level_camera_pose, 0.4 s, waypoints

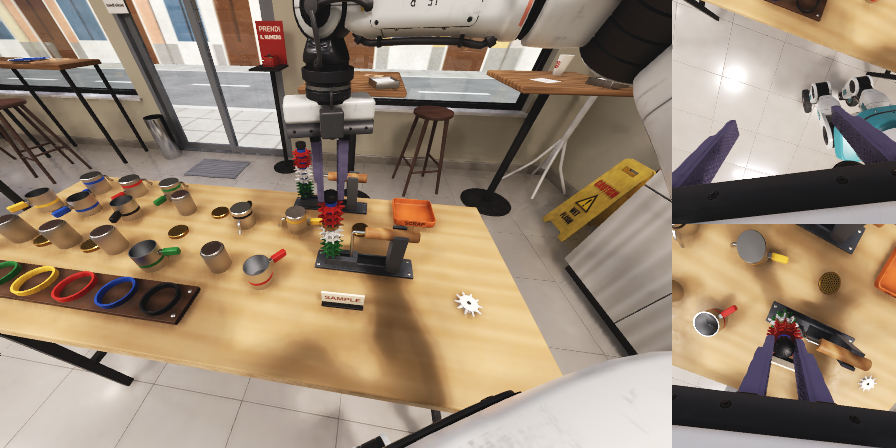R -10 248 360, 0 100 0, 99 0 14, 27. L -400 69 -24, 0 100 0, 95 0 32, 128. Base. Head -19 42. Camera 1309, 0 67 74, 100 0 0
R497562340500600500599500514027 L400517244500600500595500532128 B500500500 E500500

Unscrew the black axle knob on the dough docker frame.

R497562340500600500548500588000
